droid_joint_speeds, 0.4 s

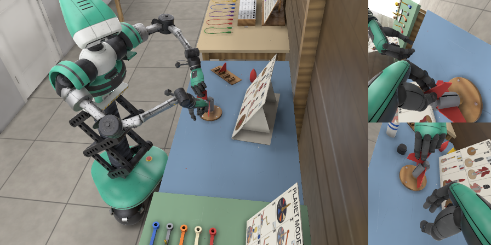R joints 71 14 -56 75 76 -75 -34, 553 62 144, 1 0 -100, 14 99 0, 23, tips 15 28 124, 24 66 126, 6 66 126, -10 40 66, -22 39 59. L joints 65 81 -66 120 88 -41 -48, 488 240 133, 40 11 -91, -25 97 0, 0, tips 15 -40 124, 24 -54 125, 6 -53 125, -10 -43 56, -22 -42 51. Torso joints 211. Base. Camera 1194 -962 1193, -43 61 -67, 86 50 -10

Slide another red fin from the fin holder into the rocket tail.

[0.00, 0.00, 0.00, 0.00, 0.00, 0.00, 0.00, 0.76, 0.000, 0.000, 0.000, 0.000, 0.000, 0.000, 0.000, 0.000, 0.000, 0.000, 0.000, 0.000, 0.000, 0.000, 0.000, -0.04, 0.00, -0.02, -0.01, -0.03, 0.07, -0.02, 1.00, 0.000, 0.000, 0.000, 0.000, 0.000, 0.000, 0.000, 0.000, 0.000, 0.000, 0.000, 0.000, 0.000, 0.000, 0.000, 0.000, 0.000, 0.000, 0.000]
